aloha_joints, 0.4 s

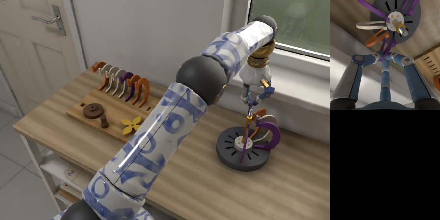R joints 15 54 16 50 -15 75 -105, 679 -96 173, 4 -3 -100, -23 97 -4, 1, tips 0 -12 146, 5 4 146, -5 5 144. Torso joints 572. Base. Camera -81 -254 816, 62 39 -68, 52 -85 -2
[0.264, 0.946, 0.286, 0.873, -0.270, 1.306, -1.838, 0.00, 0.000, -0.012, 0.146, 0.005, 0.004, 0.146, -0.005, 0.005, 0.144, 0.572, 0.000, 0.000, 0.000]

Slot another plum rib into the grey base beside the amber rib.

[0.265, 0.953, 0.284, 0.889, -0.271, 1.283, -1.832, 0.12, 0.000, 0.010, 0.134, -0.018, -0.010, 0.127, 0.016, -0.009, 0.127, 0.572, 0.000, 0.000, 0.000]
